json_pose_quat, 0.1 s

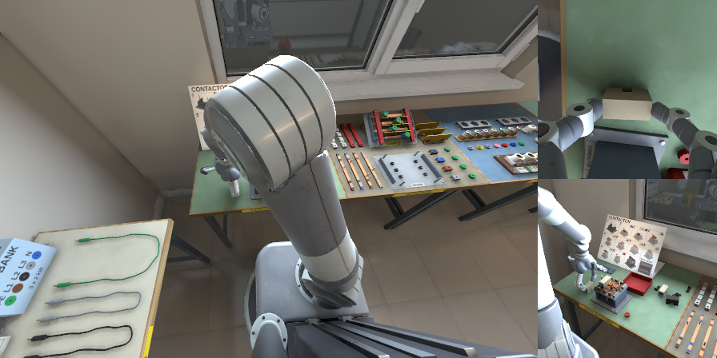R 433 275 47, 1 0 -100, 98 18 1, 57, tips 0 -41 176, 30 125 157, 0 39 178, -30 124 157. Base. Head -3 56. Camera 11 153 702, 56 -3 -83, -6 -100 0
{"arm": {"position": [0.433, 0.275, 0.047], "rotation": [0.004, 0.642, 0.767, 0.006], "gripper": 0.057, "thumb": [0.000, -0.041, 0.176], "index": [0.030, 0.125, 0.157], "middle": [0.000, 0.039, 0.178], "ring": [-0.030, 0.124, 0.157]}, "base": [0.000, 0.000, 0.000], "head": [-0.060, 0.974]}

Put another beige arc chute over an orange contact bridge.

{"arm": {"position": [0.433, 0.274, 0.045], "rotation": [0.005, 0.642, 0.767, 0.007], "gripper": 0.042, "thumb": [0.000, -0.035, 0.175], "index": [0.030, 0.121, 0.160], "middle": [0.000, 0.030, 0.176], "ring": [-0.030, 0.120, 0.161]}}
